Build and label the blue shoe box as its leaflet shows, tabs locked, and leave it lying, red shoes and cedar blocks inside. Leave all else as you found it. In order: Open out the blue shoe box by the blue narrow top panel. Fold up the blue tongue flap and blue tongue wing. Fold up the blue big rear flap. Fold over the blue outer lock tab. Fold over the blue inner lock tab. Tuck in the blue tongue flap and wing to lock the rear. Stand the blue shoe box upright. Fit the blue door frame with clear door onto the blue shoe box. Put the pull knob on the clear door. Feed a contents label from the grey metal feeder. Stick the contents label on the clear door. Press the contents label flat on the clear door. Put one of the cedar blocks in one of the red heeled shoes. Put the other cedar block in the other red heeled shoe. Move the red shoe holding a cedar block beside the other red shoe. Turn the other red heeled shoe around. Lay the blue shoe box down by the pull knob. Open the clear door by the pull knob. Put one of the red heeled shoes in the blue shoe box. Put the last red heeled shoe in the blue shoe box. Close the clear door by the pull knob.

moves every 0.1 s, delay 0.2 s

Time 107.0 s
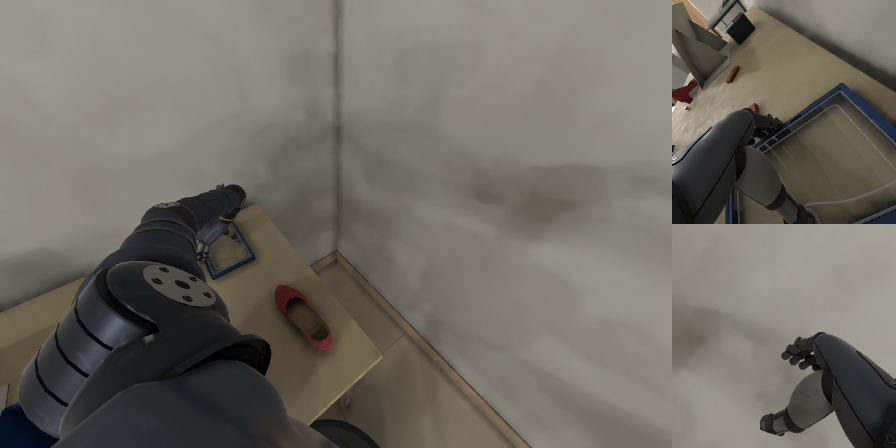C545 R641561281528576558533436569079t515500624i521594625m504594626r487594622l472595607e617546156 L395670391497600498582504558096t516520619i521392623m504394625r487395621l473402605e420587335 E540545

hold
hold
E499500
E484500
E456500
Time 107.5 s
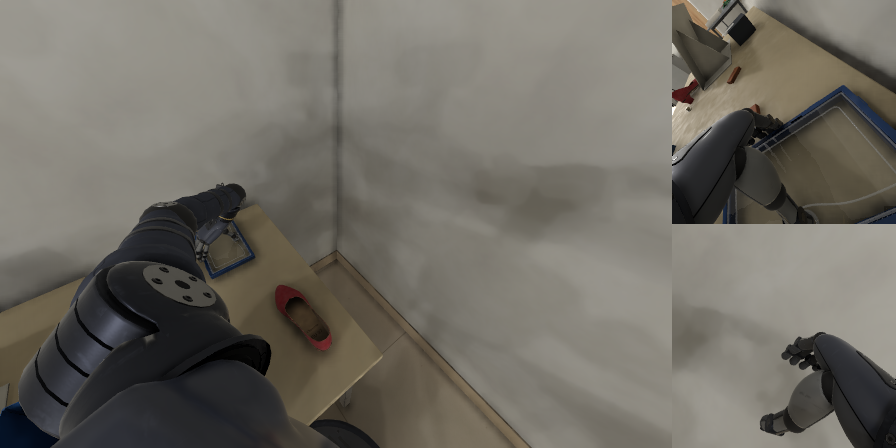C545 R641561281528576558533436569079t515500624i521594625m504594626r487594622l472595607e617546156 L395670391497600498582504558096t515521618i521393624m504395626r487395621l473401605e420586335 E540545

E422500
E396500
E385500
E392500
E417500
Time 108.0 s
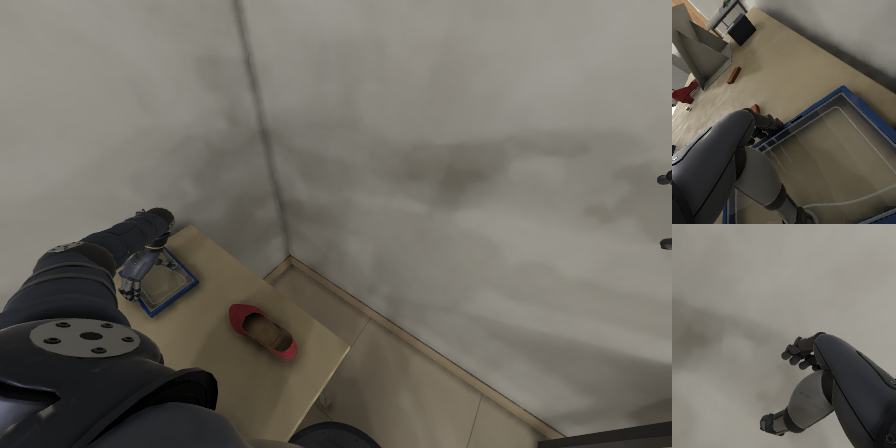C545 R616561325507576564508436576079t515500624i521594625m504594626r487594622l472595607e635546199 L348670347497600497558504582096t515521618i521393624m504395626r487395621l473401605e389586302 E521545

E451500
hold
hold
hold
Lt499495502i499507502r501504501
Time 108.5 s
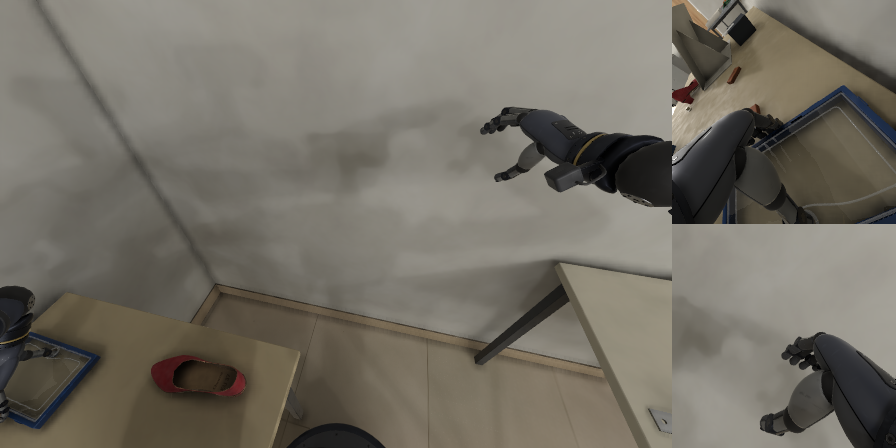C545 R576561360484576562481436574079t515500624i521594625m504594626r487594622l472595607e638546248 L317670287498600496526504597096t515521618i521393624m504395626r487395621l473401605e371586260 E500545

hold
hold
L501485500i500505502m501502500
L502472502500501499500
L507474512500508500500
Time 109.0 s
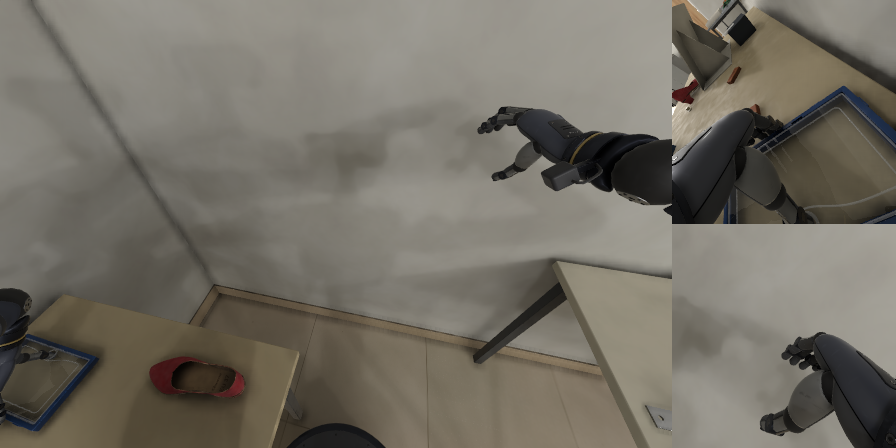C545 R575561360484576562481436574079t515500624i521594625m504594626r487594622l472595607e637546249 L317669286499600496525504597096t515522618i521394624m504396626r488396622l473401605e371586259 E500545

L514484525500515500500
L517489531500518500500
L517489531500518500500e498493504
L517489530500518500500
L517489530500518500500
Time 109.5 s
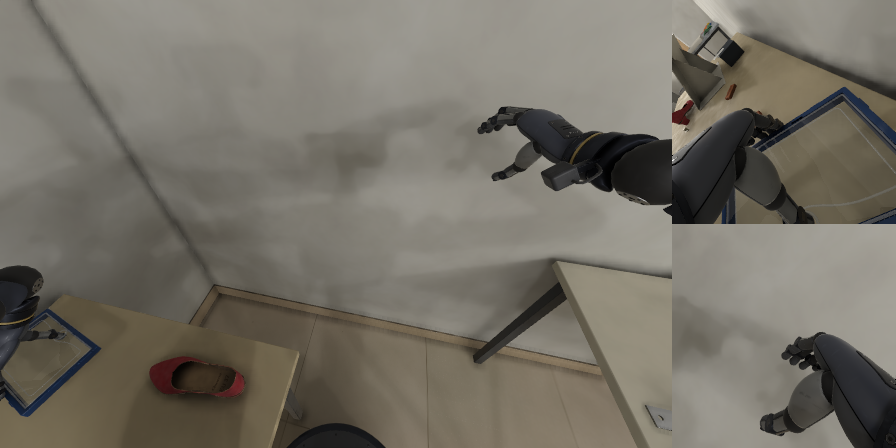C545 R575561360484576562481436574079t515500624i521594625m504594626r487594622l472595607e637546249 L323658297498600497546504589096t515522618i521394624m504395626r488396621l473401605e367579255 E500545

L517490530500518500500
L517490531501518500500
L517489531501518500500
L517489531500518500500
L517489530500518500500
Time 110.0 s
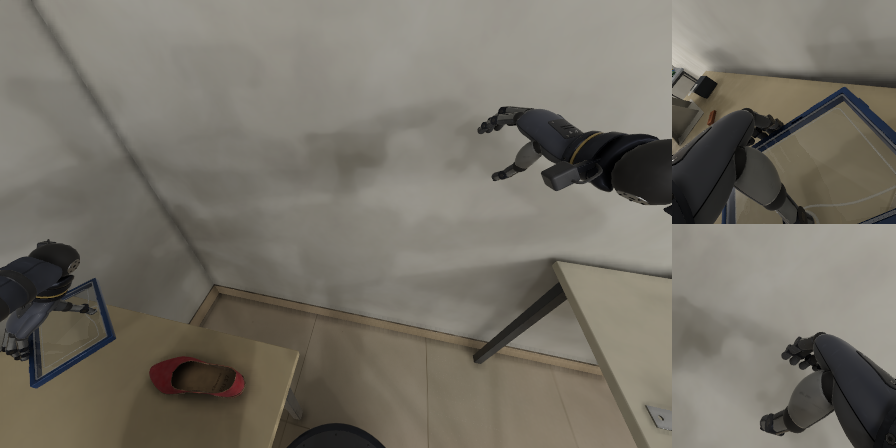C545 R575561360484576562481436574079t515500624i521594625m504594626r487594622l472595607e637546249 L332652314496600498574504567096t515522618i521394624m504395626r488395621l473401605e368578258 E500545

L517489530501518500500
L517489530501517500500
L518489529500517500500
L520489528500518500500
L521488527501518500500
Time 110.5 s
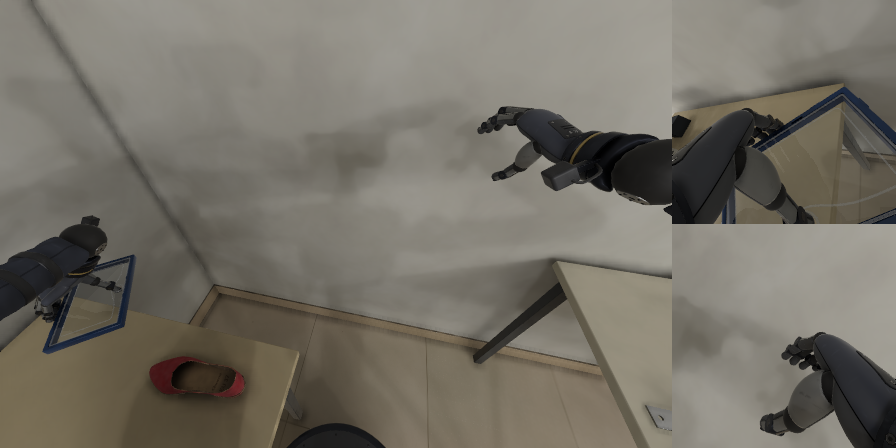C545 R575561360484576562481436574079t515500624i521594625m504594626r487594622l472595607e637546249 L341646331496600499592504539096t515522618i521394624m504395626r488395621l473401605e369578262 E500545

L522487526501518500500e501495507
L524487524500518500500t500494502r499504501
L526487522500518499500
L527487520501518499500
L528486518501518500500
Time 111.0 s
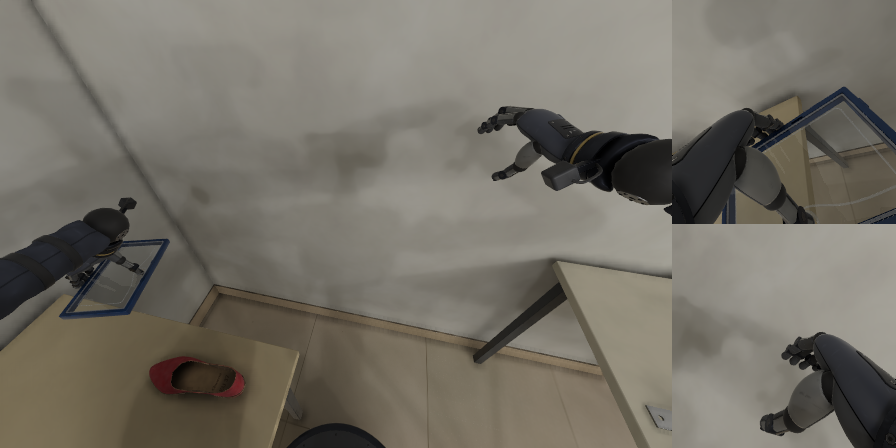C545 R575561360484576562481436574079t515500624i521594625m504594626r487594622l472595607e637546249 L354639345496600501600504505096t515522618i521394624m504395626r487396621l473401605e371577267 E500545

L529486516500518500500
L531487514500518500500
L531487512501518500500
L531486511501518499500
L531485511500518499500
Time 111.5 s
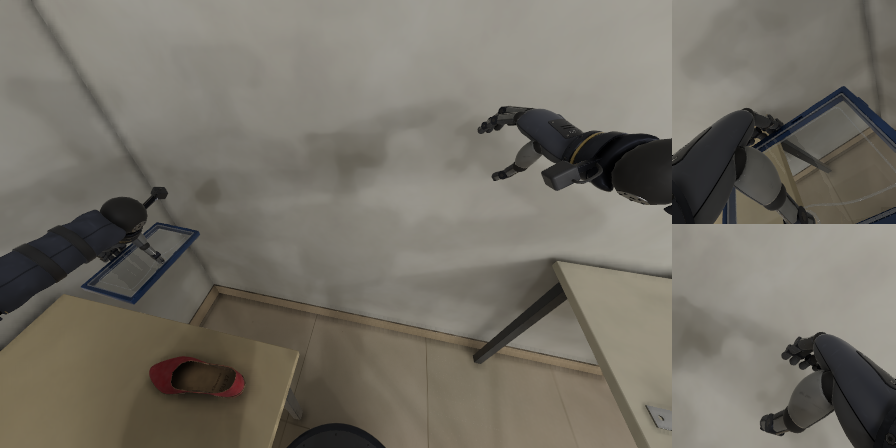C545 R575561360484576562481436574079t515500624i521594625m504594626r487594622l472595607e637546249 L370632355496600503595504470096t516522618i521394624m504395626r487396621l473401605e371576268 E500545

L532486511500518500500
L532487511500518500500t498494502m500503500r501503501e502496506
L532486511500518499500e502495507
L532486511500518499500
L532486511500518499500
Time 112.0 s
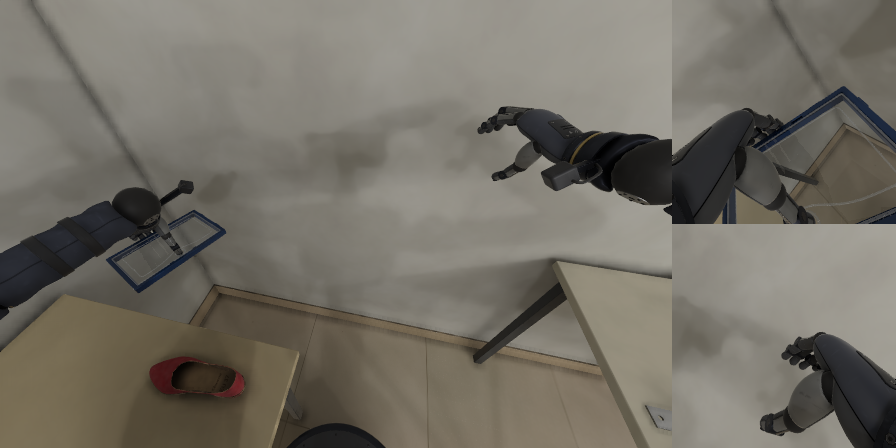C545 R575561360484576562481436574079t515500624i521594625m504594626r487594622l472595607e637546249 L388625361498600504579504439096t516522618i521394624m504395625r488396622l473401605e372575270 E500545

L532486511501518499500
L532486510501518500500
L532486509500518500500
L532485507500517499500
L533485504500518499500
